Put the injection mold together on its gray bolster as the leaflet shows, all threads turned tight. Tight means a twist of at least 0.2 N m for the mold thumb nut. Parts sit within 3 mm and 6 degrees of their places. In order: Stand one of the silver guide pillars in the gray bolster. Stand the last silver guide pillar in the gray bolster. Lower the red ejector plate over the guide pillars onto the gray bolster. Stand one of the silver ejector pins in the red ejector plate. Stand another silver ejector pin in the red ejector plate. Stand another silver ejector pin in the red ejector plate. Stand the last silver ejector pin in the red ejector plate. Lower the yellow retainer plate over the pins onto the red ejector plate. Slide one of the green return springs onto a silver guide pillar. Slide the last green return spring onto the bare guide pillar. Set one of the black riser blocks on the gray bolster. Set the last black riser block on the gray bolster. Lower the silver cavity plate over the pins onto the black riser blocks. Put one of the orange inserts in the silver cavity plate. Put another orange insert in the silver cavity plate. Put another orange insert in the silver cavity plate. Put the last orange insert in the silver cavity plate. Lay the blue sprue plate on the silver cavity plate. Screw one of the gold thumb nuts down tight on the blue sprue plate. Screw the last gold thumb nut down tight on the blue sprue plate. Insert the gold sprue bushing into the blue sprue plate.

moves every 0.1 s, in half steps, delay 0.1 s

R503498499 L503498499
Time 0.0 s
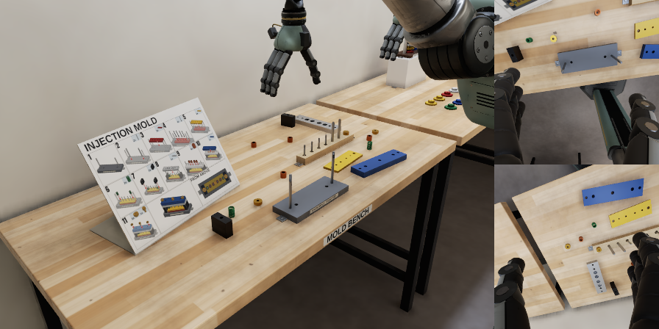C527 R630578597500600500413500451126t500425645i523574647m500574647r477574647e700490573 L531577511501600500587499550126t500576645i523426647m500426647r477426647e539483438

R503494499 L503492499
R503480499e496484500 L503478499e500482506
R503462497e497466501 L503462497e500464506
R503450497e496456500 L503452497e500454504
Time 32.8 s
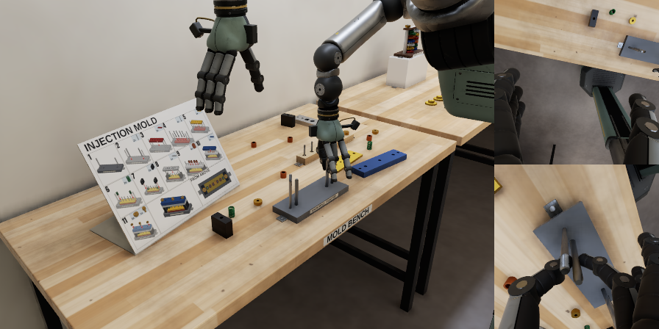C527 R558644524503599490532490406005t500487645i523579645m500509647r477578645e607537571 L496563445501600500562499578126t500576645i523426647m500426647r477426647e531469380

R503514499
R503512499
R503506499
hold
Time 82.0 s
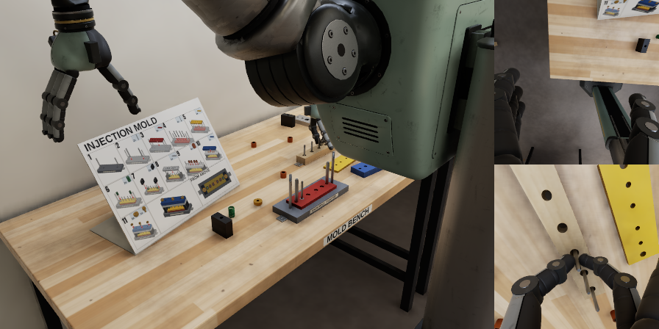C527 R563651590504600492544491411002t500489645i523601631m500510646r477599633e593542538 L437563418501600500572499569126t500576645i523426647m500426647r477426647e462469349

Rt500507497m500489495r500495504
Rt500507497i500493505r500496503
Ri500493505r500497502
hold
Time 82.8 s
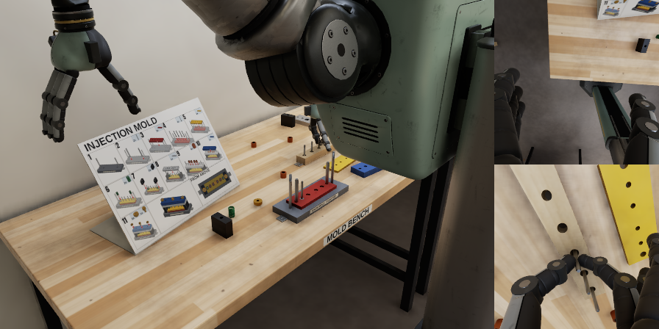C527 R563651590504600492544491411001t500490644i523586641m500509646r477587641e593542538 L437563418501600500572499569126t500576645i523426647m500426647r477426647e462469349

R501476496
R501476496
R503476499i500496501
R501476496
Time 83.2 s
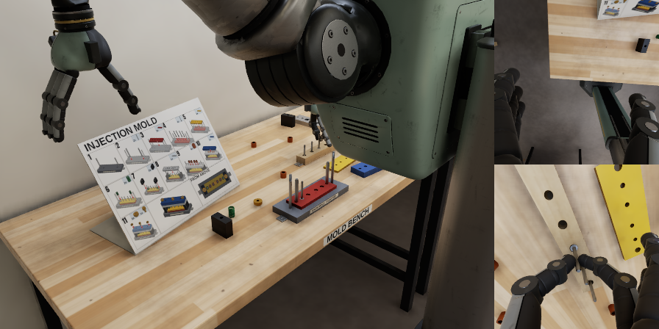C527 R563647590504600492544491410001t500490644i523581644m500509646r477589640e595539539 L437563418501600500572499569126t500576645i523426647m500426647r477426647e462469349

R500468494
R500452494
R498436478
R491426453e543446506
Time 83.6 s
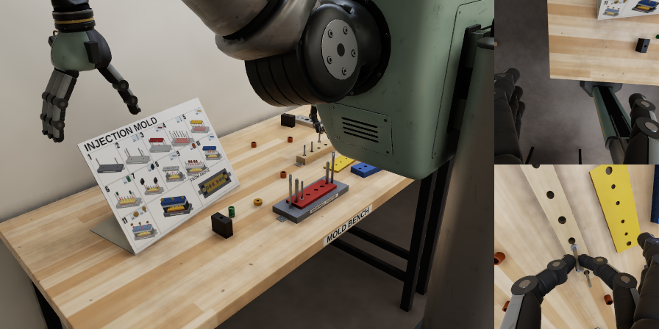C527 R563639589504600492544491410001t500490644i523578644m500509646r477589640e599535540 L436563418501600500572499569126t500576645i523426647m500426647r477426647e462469349

R487430430501500498500
R484448412
R480464401
R477480398
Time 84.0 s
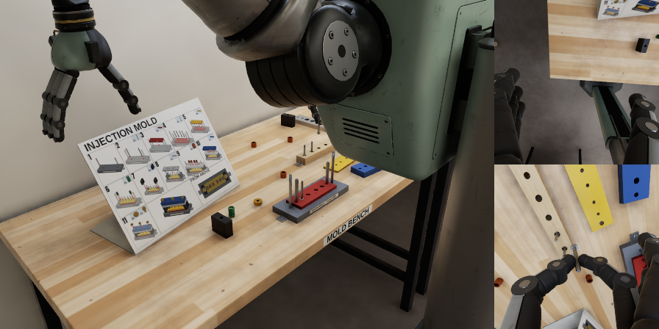C527 R559626573504600493544492410001t500490644i523578644m500509646r477589640e610524540 L437563418501600500572499569126t500576645i523426647m500426647r477426647e462469349

R477490398
R477496396
R479498397
R479498397e485496500
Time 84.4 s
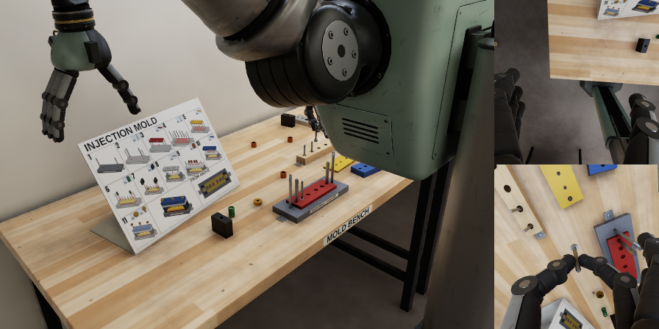C527 R553624551504600493543492410001t500490644i523578644m500509646r477589640e616524539 L436563418501600500572499569126t500576645i523426647m500426647r477426647e462469349

R477500398
R477504398
R477514398
R478522400
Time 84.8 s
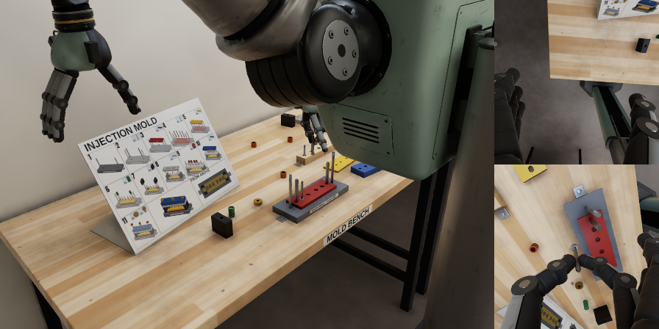C527 R547625528504600492543491410001t500490644i523578644m500509646r477589640e612524540 L437563418501600500572499569126t500576645i523426647m500426647r477426647e462469349

R481538408
R483558424498500499500
R489566446
R497558475e471528497
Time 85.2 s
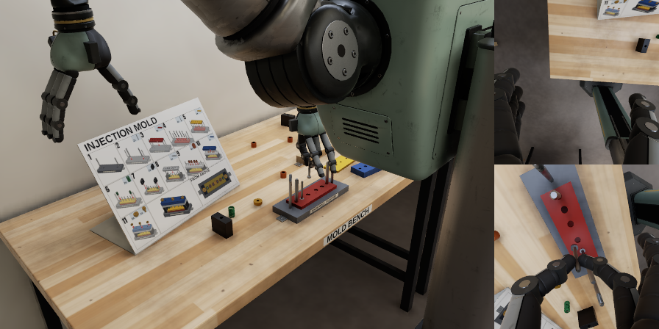C527 R543635510505600492543490410001t500490644i523578644m500509646r477589640e602530540 L436563418501600500572499569126t500576645i523426647m500426647r477426647e462469349

R500540494499500502500
hold
hold
R503498499
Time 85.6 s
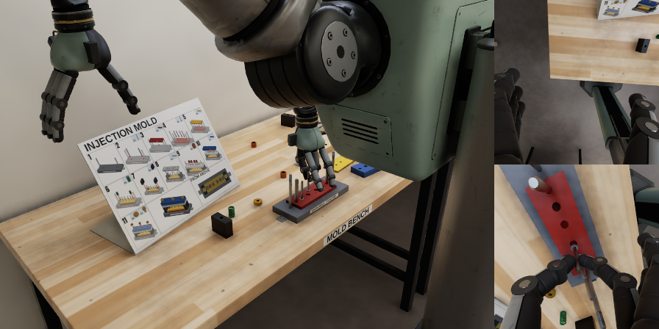C527 R542642508505600491543490410001t500490644i523578644m500509646r477589640e598535540 L436563418501600500572499569126t500576645i523426647m500426647r477426647e462469349

hold
hold
R502500501
R501500503
hold
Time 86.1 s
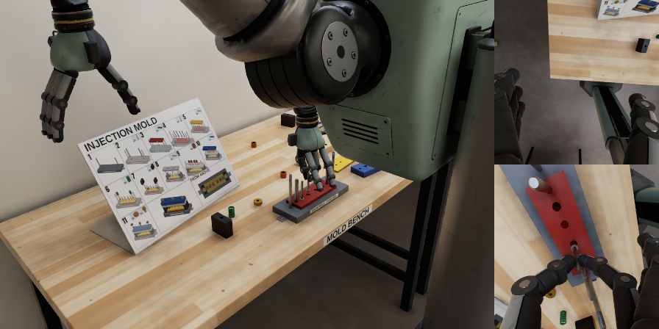C527 R542642508504600491543490410001t500490644i523578644m500509646r477589640e598535540 L436563418501600500572499569126t500576645i523426647m500426647r477426647e462469349

hold
hold
R503508499
R503514497
R503510497
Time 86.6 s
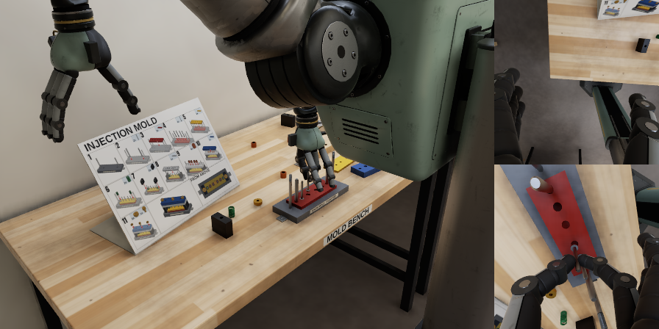C527 R542643509504600491543490410001t500490644i523578644m500509646r477589640e598535540 L436563418501600500572499569126t500576645i523426647m500426647r477426647e462469349

hold
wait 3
R501500498
hold
R503502499
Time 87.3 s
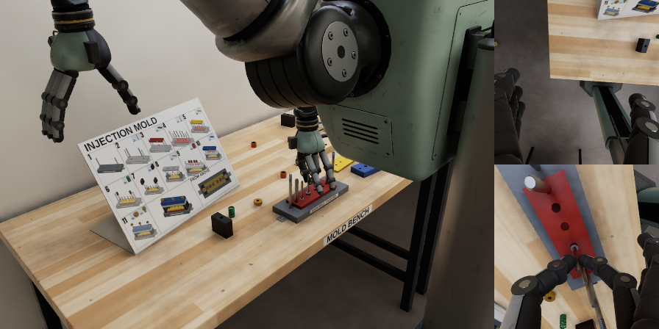C527 R542645508504600491543490410001t500490644i523578644m500509646r477589640e598536539 L436563418501600500572499569126t500576645i523426647m500426647r477426647e462469349

R503504499
R503506499
hold
hold
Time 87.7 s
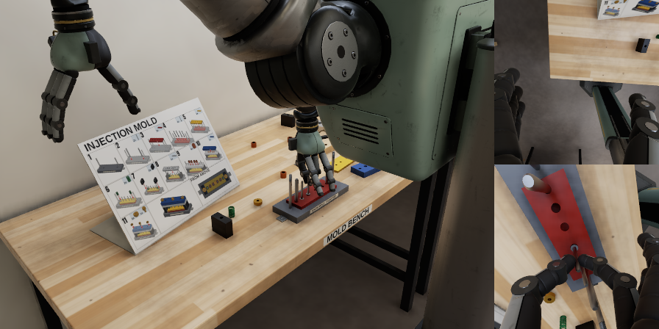C527 R543646508505600491543490410001t500490644i523578644m500509646r477589640e597537539 L436563418501600500572499569126t500576645i523426647m500426647r477426647e462469349

hold
R500502500
R500504500
hold
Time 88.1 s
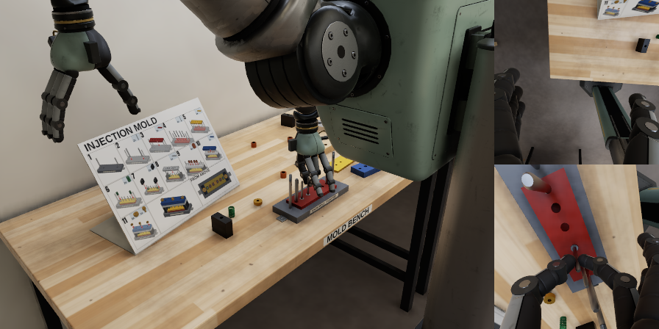C527 R542646508505600491543490410001t500490644i523578644m500509646r477589640e597537539 L436563418501600500572499569126t500576645i523426647m500426647r477426647e462469349

R503500499t500506498m500492497
Rt500502499m500497499
Rt500499500m500501500
hold
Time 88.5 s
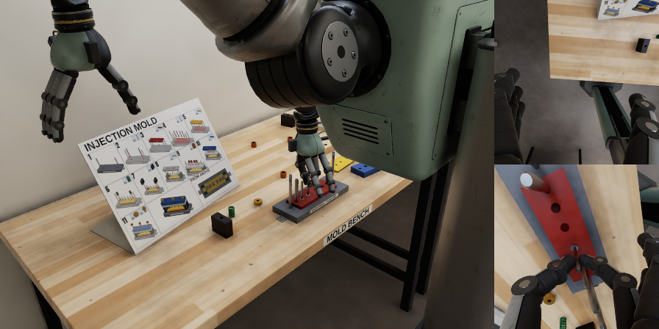C527 R542647508504600491543490410002t500490644i523578644m500510646r477589640e597537539 L436563418501600500572499569126t500576645i523426647m500426647r477426647e462469349

Rt500499500m500501500
Rt500499500
Rt500496500i500503499m500503500r500502499
Rt500495500
Rt500496500i500507497r500503498
